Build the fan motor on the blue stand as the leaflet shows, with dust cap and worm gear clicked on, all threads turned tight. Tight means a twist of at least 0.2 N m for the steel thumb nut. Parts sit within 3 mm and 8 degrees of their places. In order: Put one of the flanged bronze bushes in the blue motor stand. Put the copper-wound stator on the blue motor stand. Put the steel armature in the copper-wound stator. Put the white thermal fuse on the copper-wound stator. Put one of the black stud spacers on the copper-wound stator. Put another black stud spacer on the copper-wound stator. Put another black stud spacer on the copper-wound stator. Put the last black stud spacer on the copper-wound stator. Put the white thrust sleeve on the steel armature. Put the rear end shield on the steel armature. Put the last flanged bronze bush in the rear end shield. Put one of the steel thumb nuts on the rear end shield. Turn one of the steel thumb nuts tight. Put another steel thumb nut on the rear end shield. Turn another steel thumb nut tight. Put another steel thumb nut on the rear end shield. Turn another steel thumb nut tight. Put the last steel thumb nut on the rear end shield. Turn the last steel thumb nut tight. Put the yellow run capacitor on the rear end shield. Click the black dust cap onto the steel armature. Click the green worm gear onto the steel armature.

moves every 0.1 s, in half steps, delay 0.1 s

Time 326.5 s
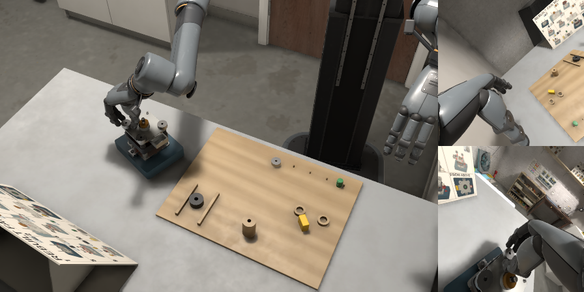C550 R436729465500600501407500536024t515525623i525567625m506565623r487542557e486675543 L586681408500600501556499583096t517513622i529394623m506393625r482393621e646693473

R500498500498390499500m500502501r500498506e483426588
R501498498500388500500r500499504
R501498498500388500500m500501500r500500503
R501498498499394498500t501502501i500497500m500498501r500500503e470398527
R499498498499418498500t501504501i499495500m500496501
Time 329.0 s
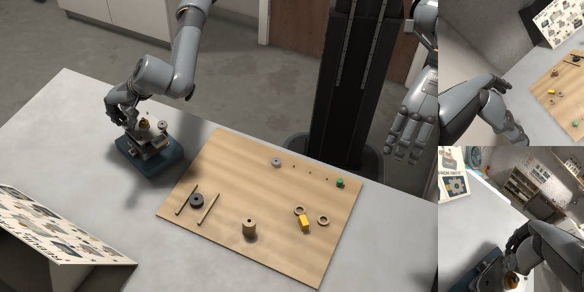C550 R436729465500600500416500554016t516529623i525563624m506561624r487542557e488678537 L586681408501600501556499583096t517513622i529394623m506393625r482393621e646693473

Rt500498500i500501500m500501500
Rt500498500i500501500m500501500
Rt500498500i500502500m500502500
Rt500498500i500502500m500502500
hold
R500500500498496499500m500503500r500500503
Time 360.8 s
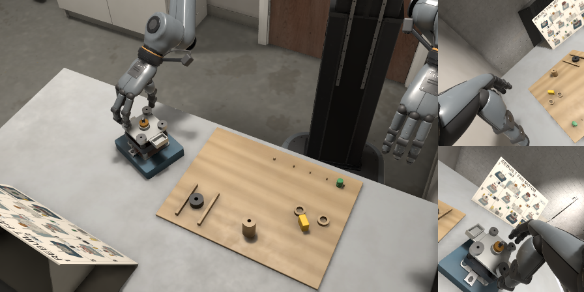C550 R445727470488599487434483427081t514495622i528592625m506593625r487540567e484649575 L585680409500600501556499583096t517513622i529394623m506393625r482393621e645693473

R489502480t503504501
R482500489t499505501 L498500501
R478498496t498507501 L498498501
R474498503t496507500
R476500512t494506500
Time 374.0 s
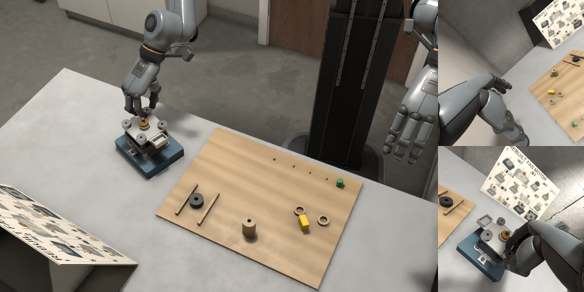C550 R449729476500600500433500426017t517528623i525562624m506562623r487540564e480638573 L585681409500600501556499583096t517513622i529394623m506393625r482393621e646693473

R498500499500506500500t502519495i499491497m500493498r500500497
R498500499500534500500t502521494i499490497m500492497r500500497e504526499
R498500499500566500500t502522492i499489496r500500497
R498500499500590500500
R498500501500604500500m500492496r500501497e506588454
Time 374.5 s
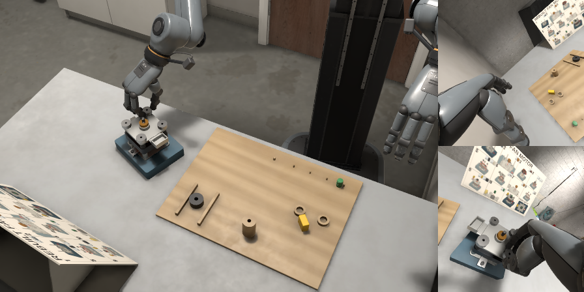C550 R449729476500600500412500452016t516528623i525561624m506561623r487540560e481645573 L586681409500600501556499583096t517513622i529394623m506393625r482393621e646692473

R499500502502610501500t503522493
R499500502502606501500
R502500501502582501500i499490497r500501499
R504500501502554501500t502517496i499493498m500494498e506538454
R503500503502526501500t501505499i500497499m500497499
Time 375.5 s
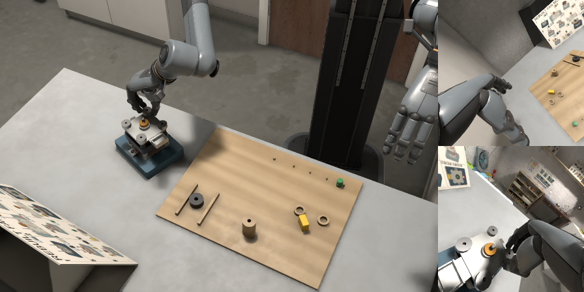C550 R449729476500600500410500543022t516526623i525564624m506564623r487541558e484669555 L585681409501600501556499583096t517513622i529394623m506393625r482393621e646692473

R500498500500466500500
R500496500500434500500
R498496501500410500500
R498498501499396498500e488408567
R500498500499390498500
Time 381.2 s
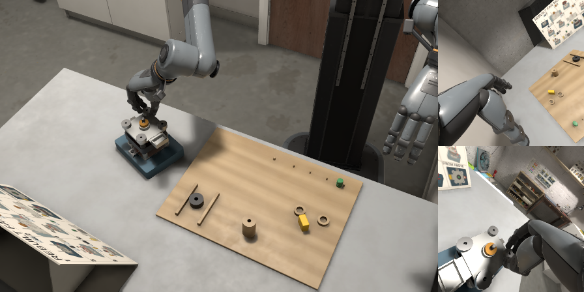C550 R449729476500600500410500543018t516529623i525563624m506562624r487542557e485670555 L585681408501600501556499583096t517513622i529394623m506393625r482393621e646693473

R502500501500500500500t500498500i500501500m500501500
Rt500498500i500502500m500502499
Rt500497500i500502500m500502500
Rt500498500i500502500
R500500500500494500500t500499500i500501500m500502500
R498498499500468500500t500501500m500502500r500499504e490470528
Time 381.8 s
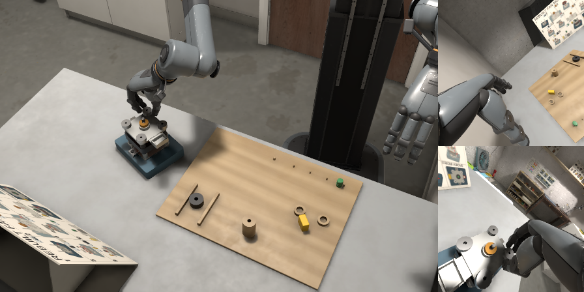C550 R449729476500600501410500543025t516525623i525567625m506565624r487541558e485670555 L585681409500600501556499583096t517513622i529394623m506393625r482393621e646693473

R498496501500436500500m500502500r500499506
R499496502500410500500r500499506
R499498502499396498500i500501500r500500505e489408572
R500498500499388498500
R501500498498392499500t500503500i500497500m500498500e491406541
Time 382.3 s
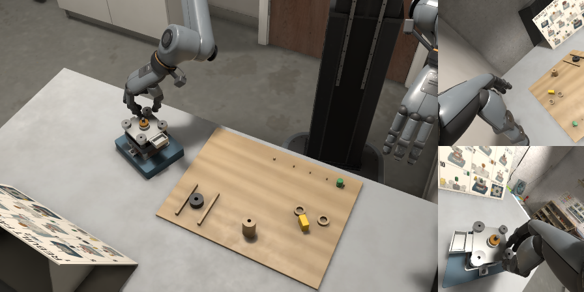C550 R449728476500600501400500492025t516525623i525567625m506567624r487540564e482655568 L585681409500600501556499583096t517513622i529394623m506393625r482393621e646692473

R501502498498418499500t500505500i500495500m500495500
R499502498498446499500
R499502498498474499500t500499500i500495500m500495500
Rt501506498i500498499m500499499
Rt502516496i500495498m500496498r500501498
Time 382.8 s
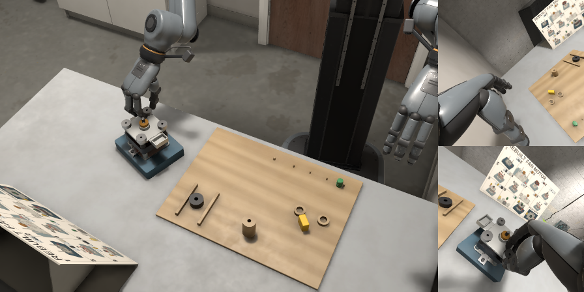C550 R449729476500600501432501427019t516527624i525563625m506563625r487540566e480639573 L585681409500600501556499583096t517513622i529394623m506393625r482393621e646693473

Rt502524492i499491497m500492496r500500497
Rt502525492i499490497m500491496r500500497
Ri499489497m500490496r500500497
R497500497500506500500r500500497
R496500499500532500500r500500497
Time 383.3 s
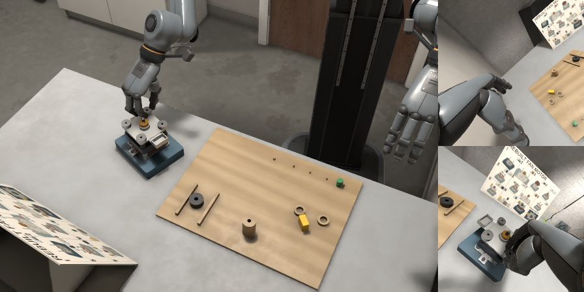C550 R449729476501600500433500426016t517530623i525561624m506563624r487540563e480639573 L586680409500600501556499583096t517513622i529394623m506393625r482393621e646693473

R496500499499564502500r500500497e510558492
R498500499501592502500
R498502501502606501500r500501498
R498502501500612500500e509596434
R499500502502608501500
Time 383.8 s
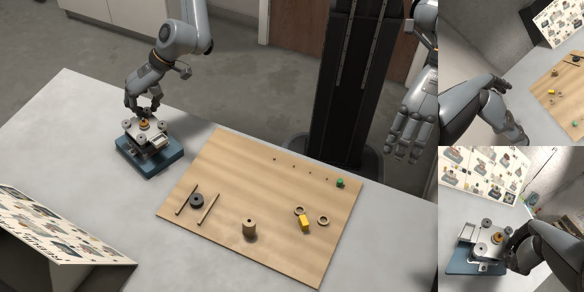C550 R449729476500600500402500479016t516530623i525561624m506563624r487541559e482656568 L586681409500600501556499583096t517513622i529394623m506393625r482393621e646692473

R502500501502582501500i499490496r500501499
R502500501502554501500t503518494i499492497m500492497
R501500502502526501500t501506499i500497499m500497499
Rt500499500i500501500m500500499r500499501
Rt500498500i500501500m500501500
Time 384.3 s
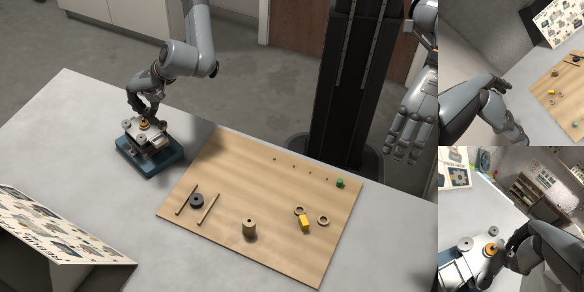C550 R448729476500600500409500543016t515530623i525562624m506563624r487542557e485671555 L585681408501600501556499583096t517513622i529394623m506393625r482393621e646692473

R502500501500500500500t500498500i500501500m500501500
R502500501t500498500i500502500m500502500
Rt500497500i500503500m500503500
Rt500498500
R500500500500494500500m500501500
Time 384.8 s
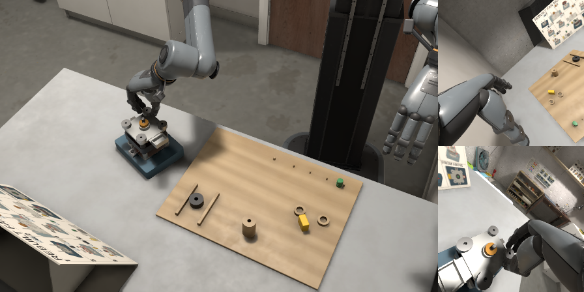C550 R449729476500600501410500543022t515527623i525565625m506566624r487541558e485671554 L585681409501600501556499583096t517513622i529394623m506393625r482393621e646692473

R500498500500466500500i500502500r500500501e488468530
R498496499500434500500t501500500r500499504
R499496502498410499500r500499506
R499498502498396499500r500499506e489408572
R500498500500390500500r500500504
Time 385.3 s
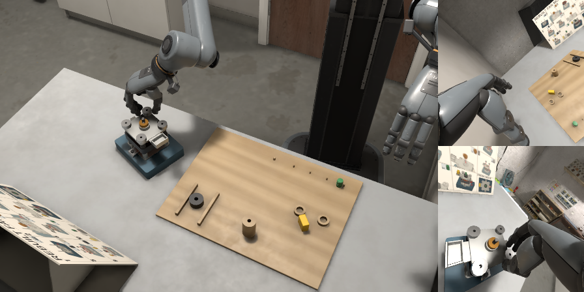C550 R448729476500600501401500511026t516525623i525568625m506567624r487540561e483661564 L585681408500600501556499583096t517513622i529394623m506393625r482393621e646693473

R501498498501394498500t501503500i500497500m500498500r500500503
R501500498499418498500t501505500i500495500m500495500e490426520
R499500498498446499500
R499500498498474499500t500499500i500495500m500495500
R496500499498492499500t500505498i500498499m500499499
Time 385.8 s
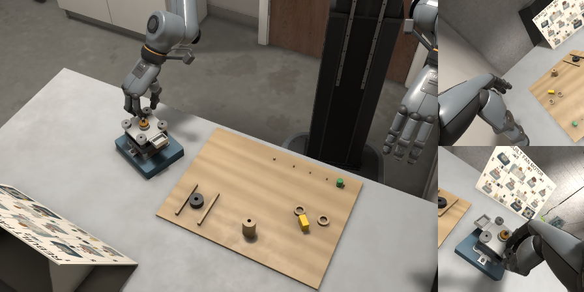C550 R449729476500600501427501431021t517527624i525564625m506564624r487540567e480640573 L585681409500600501556499583096t517513622i529394623m506393625r482393621e646693473

Rt501516496i500495498m500496498r500500498
Rt502525492i499491497m500492496r500500497
Rt502525492i499491497r500500497
Rt503525492i499489497m500491497r500500497
Rt503524492i499489496m500491496r500500497
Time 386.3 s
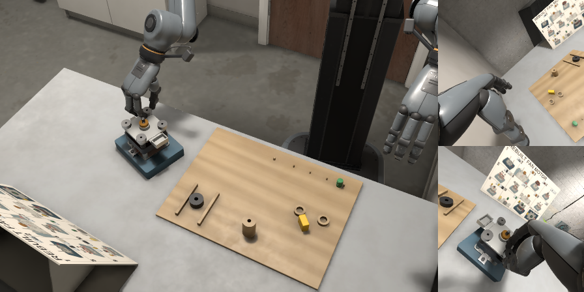C550 R449729476501600500433501426016t517529623i525563624m506561623r487540564e480639573 L586680409500600501556499583096t517513622i529394623m506393625r482393621e646693473

Rr500500497
Rr500500497
hold
R499498498499502502500r500501497
R498500499499526502500
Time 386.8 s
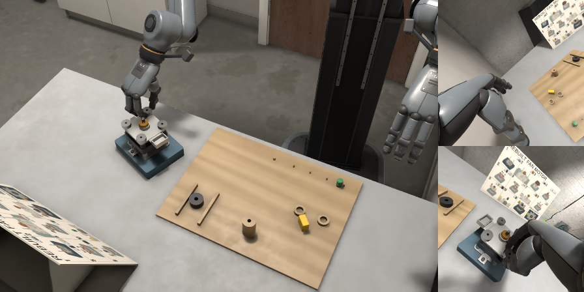C550 R449729476501600500433501426016t517529623i525562624m506560623r487540560e480639573 L585681409500600501556499583096t517513622i529394623m506393625r482393621e646693473

R496500499500560500500e510554494
R498500499500588500500r500501499
R498500499500604500500e507588456
R498500499499610502500
R500500500501610502500r500501499
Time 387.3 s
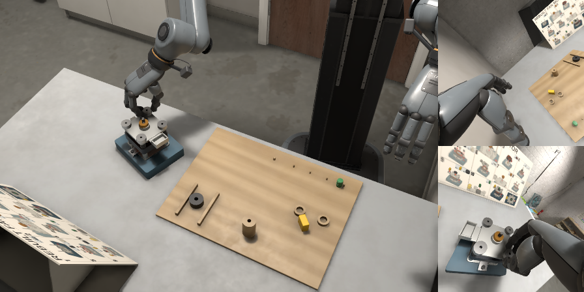C550 R449729476501600500403501476016t516529623i525562624m506561623r487542557e482654569 L586681409500600501556499583096t517513622i529394623m506393625r482393621e646692473

R500498500502588501500
R500500500502560501500t503521493i499491497m500493497e508542448
R502500501502532501500t502509498i500496499m500496499
Rt501499500i500501500m500499500r500499501
Rt501498500i500501500m500500499
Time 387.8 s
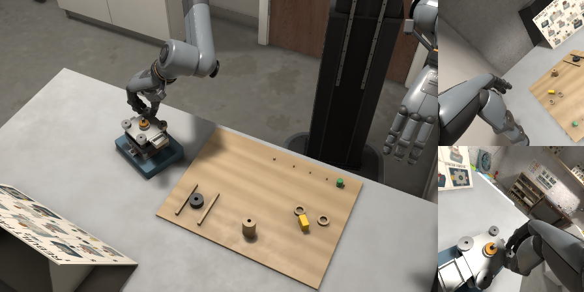C550 R448729476500600500409500542017t515529623i525563624m506562624r486543556e485670555 L585681408500600501556499583096t517513622i529394623m506393625r482393621e646692473

R502500501500502500500t501498500i500501500m500500499
Rt501498500i500502500m500501500
R500498500500498500500m500501500
R498498499500472500500t500499500m500501500
R498496499500440500500
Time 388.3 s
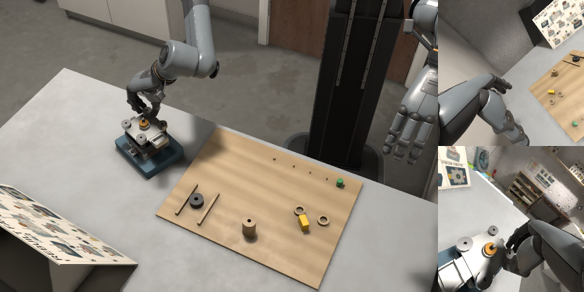C550 R449729476500600501409500542023t516526623i525565624m506564624r487542557e485670555 L585681408501600501556499583096t517513622i529394623m506393625r482393621e646692473

R499496502500414500500m500501500
R499498502498400499500i500501500m500502500r500499503e487410573
R500498500498392499500r500499505
R501498498499390498500i500499500m500500501r500499509
R501500498498410499500i500496500m500497501e491424525
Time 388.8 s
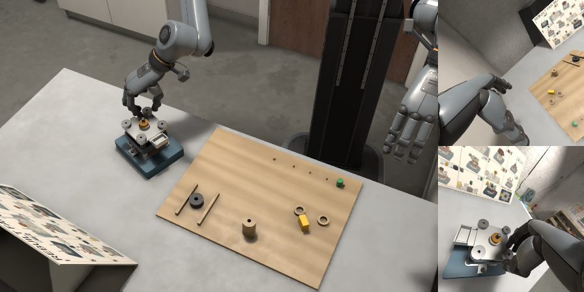C550 R448729476500600501406500467025t516525623i525566624m506566624r487541560e482652570 L585681409500600501556499583096t517513622i529394623m506393625r482393621e646692473

R501500498498440499500m500496500
R501500498500470500500i500496500m500495500
R500500500500490500500t501504500i500499500m500499500
Rt502513498i500496499m500496498r500500498
Rt502522494i499492497m500492496r500500497
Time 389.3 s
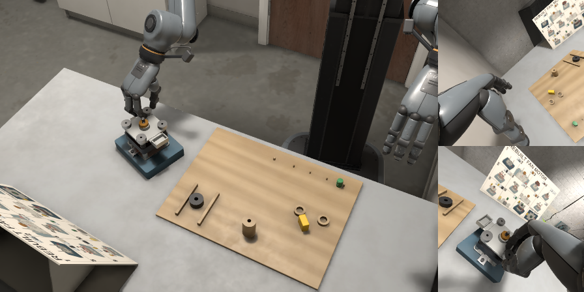C550 R449729476500600501433500426020t516525623i525562624m506562625r487540567e480639573 L585681408500600501556499583096t517513622i529394623m506393625r482393621e646692473

Rt502523492i499490496m500490495r500500497
Rt502524492i499488496m500488495r500500497
R499500498500502500500r500500497
R499500498500528500500r500500497
R498500499500560500500i499490497r500500497
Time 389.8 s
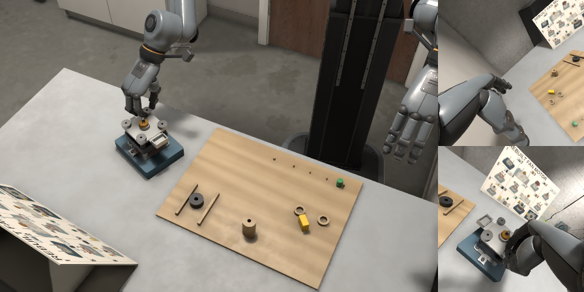C550 R449729476500600501432501426015t517529623i525561624m506561624r487540562e480640573 L585681409500600501556499583096t517513622i529394623m506393625r482393621e646692473

R498500501500586500500e511576480
R499500502499602502500t505524492r500501497
R499500502499610502500e508592438
R499500502502608501500
R501500502502586499500t508523493r500501499
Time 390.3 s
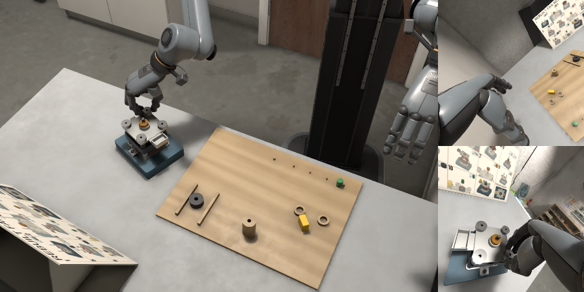C550 R449729476500600500401500486015t513529623i525560624m506561624r487541558e483660565 L586681408501600501556499583096t517513622i529394623m506393625r482393621e646693473

R503500503502558501500t509520494i499492497m500490496
R502500501500476500500t505508499i500496499m500495499
Rt501499500i500499500m500500499r500499501
R500498500t501498500i500501500m500501500
R499500498t500498500m500502500 L501500498
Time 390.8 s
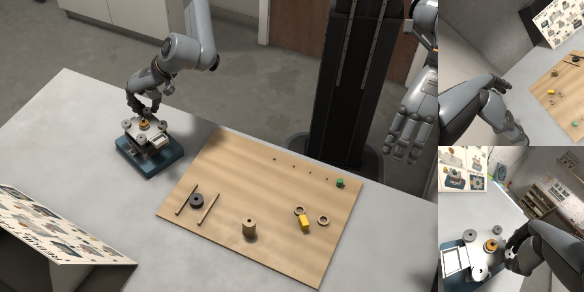C550 R448729476500600500402500521017t512528623i525562625m506561625r487542557e484667560 L585680409500600501556499583096t517513622i529394623m506393625r482393621e646693473

R501500496t500498500i500501499m500503500
Rt500497500i500503500m500504500
Ri500503500m500503500
Rt500499500m500502500
R499500504t502501500i500502500r500500502
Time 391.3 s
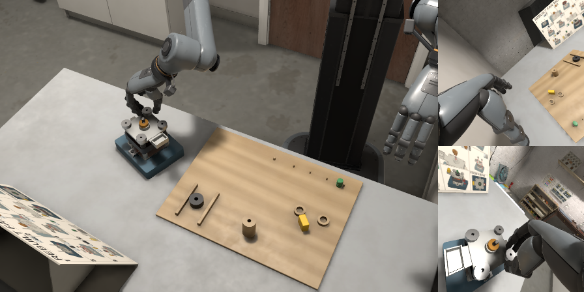C550 R449729475500600500402500520025t511524623i525565624m506566624r487541558e484667560 L586680408500600501556499583096t517513622i529394623m506393625r482393621e646693473

Rt504501500m500501500r500499505 L498502499
R502502501t504501500i500502500r500499506
R502500501500484500500t503501500r500500506e493482511
R502498501500454500500
R499496502500430500500t502501500
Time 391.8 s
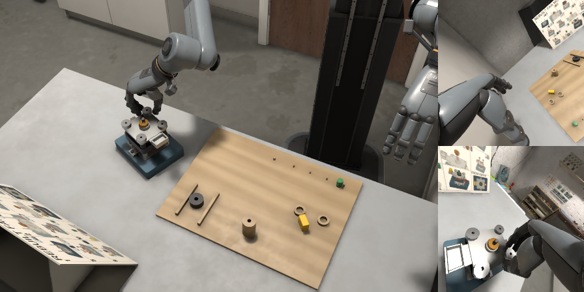C550 R449729476500600500401500516026t515525623i525567624m506568624r487540564e484665561 L585681408501600501556499583096t517513622i529394623m506393625r482393621e646693473

R499498502500422500500r500500501e493430550
R500498500500422500500
R501500498500422500500
R501500498498428499500t500504500i500496500m500495500e492434523
R500502500498444499500t500499500
